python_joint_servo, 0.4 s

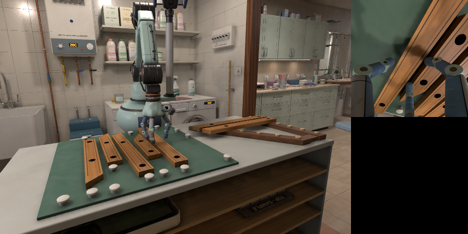R joints 13 37 105 2 33 78, 478 -108 41, 0 0 -100, -2 -100 0, 74, tips 0 -45 146, 39 22 146, -39 22 147. Torso joints 317. Base. Camera 1226 -371 294, -88 42 -21, 44 90 -3
arm.servo_j([0.218, 0.649, 1.837, 0.026, 0.578, 1.355])
arm.gripper.move(0.074)
arm.move_thumb(0.000, -0.045, 0.146)
arm.move_index(0.039, 0.022, 0.146)
arm.move_middle(-0.039, 0.022, 0.147)
torso.move(0.317)
base.move(0.000, 0.000, 0.000)

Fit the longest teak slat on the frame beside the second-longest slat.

arm.servo_j([0.214, 0.662, 1.845, 0.026, 0.550, 1.360])
